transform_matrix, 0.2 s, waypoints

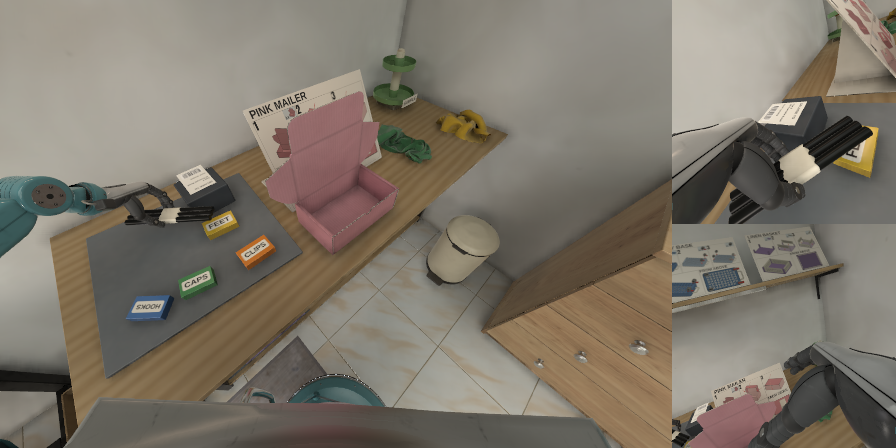R 608 -338 552, -7 82 -57, 100 9 0, 96, tips 15 -12 123, 21 106 124, 4 106 125. L 528 467 86, 4 -24 -97, -100 -10 -2, 40, tips 15 -20 124, 21 -74 125, 4 -75 125. Base. Head 2 53. Camera 164 2 540, 61 2 -79, 3 -100 0
right matrix: -0.052 0.996 -0.069 0.608 0.569 0.087 0.818 -0.338 0.821 0.003 -0.571 0.552; gripper: 0.096; thumb: 0.015 -0.012 0.123; index: 0.021 0.106 0.124; middle: 0.004 0.106 0.125
left matrix: 0.090 -0.995 0.040 0.528 -0.965 -0.098 -0.245 0.467 0.247 -0.017 -0.969 0.086; gripper: 0.040; thumb: 0.015 -0.020 0.124; index: 0.021 -0.074 0.125; middle: 0.004 -0.075 0.125
base: 0.000 0.000 0.000
head: 0.033 0.917

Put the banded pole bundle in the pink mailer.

right matrix: -0.052 0.996 -0.070 0.609 0.570 0.087 0.817 -0.338 0.820 0.003 -0.572 0.552
left matrix: 0.089 -0.995 0.042 0.525 -0.970 -0.097 -0.223 0.467 0.226 -0.021 -0.974 0.094; gripper: 0.025; thumb: 0.018 -0.056 0.111; index: 0.020 -0.049 0.118; middle: 0.005 -0.061 0.121
